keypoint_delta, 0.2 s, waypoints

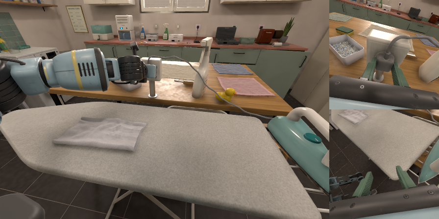R 347 235 80, -50 70 50, 71 1 70, 60. L -74 208 602, 16 36 92, 99 1 -17, 37. Camera 1323, 0 57 82, 100 0 0

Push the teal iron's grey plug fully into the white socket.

R500500500 L500500500519500497481500503
